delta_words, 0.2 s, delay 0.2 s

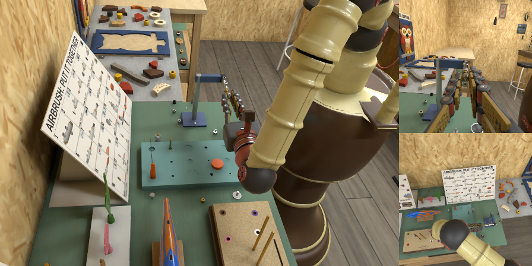R 139 544 730, -15 0 99, 98 -11 15, 12. Base. Camera 713, 7 68 73, 100 -10 0

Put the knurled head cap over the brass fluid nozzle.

R left 1 away 7 tipaway 0 close 3
